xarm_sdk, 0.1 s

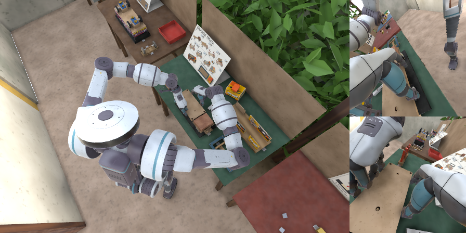R 602 -212 84, -13 13 -98, 66 75 2, 67, tips 15 -1 153, 18 118 155, 9 54 91. L 500 -128 82, 7 -5 -100, 66 75 1, 65, tips 28 0 154, 24 -116 156, 9 -54 91. Base. Camera -184 -426 1574, 37 20 -91, 30 -95 -9
right.set_servo_cartesian([602.4, -212.4, 84.4, 179.1, -10.5, 139.1])
right.set_gripper_position(481)
right.move_thumb(14.8, -1.4, 153.0)
right.move_index(18.4, 118.4, 154.8)
right.move_middle(8.5, 54.2, 90.6)
left.set_servo_cartesian([500.1, -127.7, 81.6, 179.3, 4.8, 138.9])
left.set_gripper_position(461)
left.move_thumb(27.7, -0.4, 153.9)
left.move_index(23.9, -116.2, 155.5)
left.move_middle(8.8, -54.3, 90.6)
base.move(0.0, 0.0, 0.0)

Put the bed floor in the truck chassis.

right.set_servo_cartesian([599.3, -209.2, 83.2, 178.9, -10.8, 139.3])
right.set_gripper_position(497)
right.move_thumb(21.3, -2.6, 153.6)
right.move_index(20.9, 119.5, 154.9)
right.move_middle(8.5, 54.3, 90.0)
left.set_servo_cartesian([503.2, -129.6, 82.2, 179.4, 5.2, 139.0])
left.set_gripper_position(497)
left.move_thumb(21.0, 2.8, 153.1)
left.move_index(21.2, -119.3, 154.6)
left.move_middle(8.8, -54.4, 90.1)
